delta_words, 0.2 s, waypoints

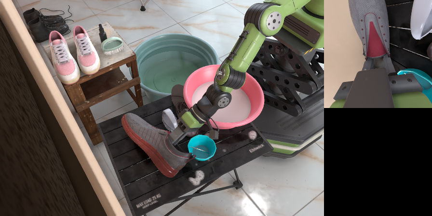R 3 802 464, -68 64 -35, 45 74 50, 31. Camera 1279, -3 80 60, 100 4 0

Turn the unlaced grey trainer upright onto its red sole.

R left 4 up 7 away 20 tipaway 5 ccw 3 tipright 5 open 9
